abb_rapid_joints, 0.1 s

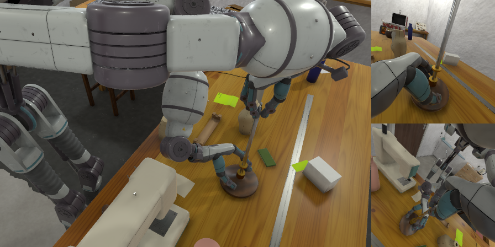R joints 109 8 -108 51 128 -110 -140, 739 -6 1117, 1 0 -100, -100 -7 -1, 3, tips 22 44 154, 30 67 155, 6 68 155. L joints 90 12 -130 91 16 -86 -172, 734 -5 818, 68 -26 -69, -48 -87 -15, 64, tips 22 -16 153, 30 -100 155, 6 -100 155. Torso joints 544. Base. Camera 657 -584 1602, -14 70 -70, 97 23 3
T_ROB_R: MoveAbsJ [108.8,7.5,-107.9,51.1,128.4,-110.0,-140.3], vmax, fine, tool0;
T_ROB_R: g_MoveTo 2.8;
T_ROB_R: Set_thumb [21.5,44.2,153.7];
T_ROB_R: Set_index [29.8,66.8,154.7];
T_ROB_R: Set_middle [6.0,68.1,155.0];
T_ROB_L: MoveAbsJ [90.2,12.3,-129.8,91.4,16.4,-86.2,-171.8], vmax, fine, tool0;
T_ROB_L: g_MoveTo 64.0;
T_ROB_L: Set_thumb [22.3,-15.7,153.1];
T_ROB_L: Set_index [30.1,-99.7,155.0];
T_ROB_L: Set_middle [6.1,-100.5,154.6];
Set_torso [544.1];
Set_base [0.0,0.0,0.0];

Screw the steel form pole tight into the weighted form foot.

T_ROB_R: MoveAbsJ [108.5,13.5,-106.1,55.4,136.1,-98.4,-117.2], vmax, fine, tool0;
T_ROB_R: g_MoveTo 0.0;
T_ROB_R: Set_thumb [23.0,64.0,146.6];
T_ROB_R: Set_index [29.3,57.2,150.1];
T_ROB_R: Set_middle [6.0,60.0,151.4];
T_ROB_L: MoveAbsJ [89.8,11.9,-130.1,90.6,16.3,-85.9,-172.0], vmax, fine, tool0;
T_ROB_L: g_MoveTo 70.7;
T_ROB_L: Set_thumb [14.0,-9.6,152.8];
T_ROB_L: Set_index [30.0,-100.0,155.0];
T_ROB_L: Set_middle [5.8,-100.6,154.8];
Set_base [-0.1,0.0,0.0];
